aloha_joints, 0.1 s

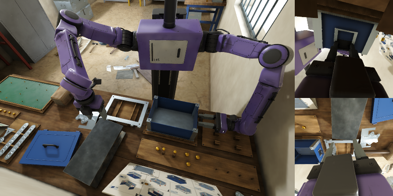R joints 143 45 36 95 -28 -93 57, 521 -299 244, 0 0 -100, 1 -100 0, 56. L joints 113 40 8 93 68 -97 56, 420 194 94, -17 -98 -11, 99 -17 0, 38. Torso joints 717. Base. Camera 815 -25 765, -62 -10 -78, -10 99 -4
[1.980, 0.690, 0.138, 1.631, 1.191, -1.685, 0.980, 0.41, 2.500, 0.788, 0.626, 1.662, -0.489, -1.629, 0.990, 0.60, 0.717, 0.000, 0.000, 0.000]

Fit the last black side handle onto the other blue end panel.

[1.926, 0.684, 0.157, 1.595, 1.197, -1.691, 0.968, 0.30, 2.498, 0.787, 0.627, 1.661, -0.488, -1.630, 0.989, 0.60, 0.717, 0.000, 0.000, 0.000]
